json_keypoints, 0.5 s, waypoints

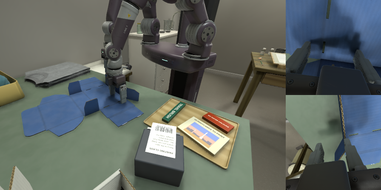R 384 -127 91, 9 1 -100, 99 12 9, 46. L 433 51 21, -1 0 -100, 10 -99 0, 94. Base. Camera 663 596 379, -50 -70 -52, -82 57 2
{"right": {"points": [373.5, -128.9, 210.4, 351.3, -131.2, 88.0, 416.3, -123.2, 93.7]}, "left": {"points": [434.5, 51.2, 141.3, 438.5, -5.9, 21.4, 427.2, 107.6, 21.2]}, "base": [0.0, 0.0, 0.000]}

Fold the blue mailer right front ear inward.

{"right": {"points": [349.7, -175.2, 170.9, 323.0, -178.5, 49.0, 391.2, -171.5, 53.2]}, "left": {"points": [406.3, 47.4, 124.3, 425.0, -7.2, 4.7, 413.3, 106.2, 5.4]}}
